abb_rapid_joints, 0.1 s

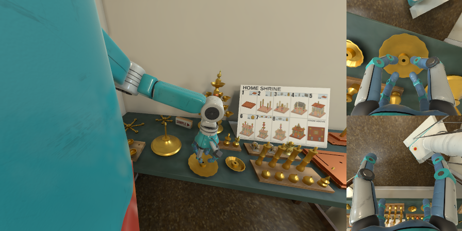R joints 64 47 -70 137 75 -94 6, 276 -151 251, 0 0 -100, -8 100 0, 126, tips 0 -73 123, 72 0 123, 0 72 123, -72 0 123. L joints 31 50 -55 97 55 -77 68, 396 308 52, 0 1 -100, -94 -35 -1, 36, tips 0 25 123, 25 0 123, 0 -25 123, -25 0 123. Torso joints 559. Base. Head 60 28. Camera 121 79 421, 44 76 -47, 87 -50 0
T_ROB_R: MoveAbsJ [63.8,46.9,-69.7,137.0,74.9,-93.9,5.6], vmax, fine, tool0;
T_ROB_R: g_MoveTo 126.1;
T_ROB_R: Set_thumb [0.0,-72.5,123.2];
T_ROB_R: Set_index [72.4,0.0,123.3];
T_ROB_R: Set_middle [0.0,72.4,123.3];
T_ROB_R: Set_ring [-72.4,0.0,123.3];
T_ROB_L: MoveAbsJ [31.5,50.4,-55.4,96.5,55.1,-76.8,67.6], vmax, fine, tool0;
T_ROB_L: g_MoveTo 36.5;
T_ROB_L: Set_thumb [0.0,25.2,123.2];
T_ROB_L: Set_index [24.7,0.0,123.3];
T_ROB_L: Set_middle [0.0,-24.7,123.3];
T_ROB_L: Set_ring [-24.7,0.0,123.3];
Set_torso [558.6];
Set_base [0.0,0.0,0.0];
Set_head [60.1,28.2];

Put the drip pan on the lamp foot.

T_ROB_L: MoveAbsJ [31.0,49.0,-56.0,93.9,54.2,-75.3,66.6], vmax, fine, tool0;
T_ROB_L: g_MoveTo 36.7;
T_ROB_L: Set_thumb [0.0,25.0,123.9];
T_ROB_L: Set_index [24.9,0.0,123.5];
T_ROB_L: Set_middle [0.0,-24.9,123.5];
T_ROB_L: Set_ring [-24.9,0.0,123.5];
Set_base [0.2,0.0,0.0];
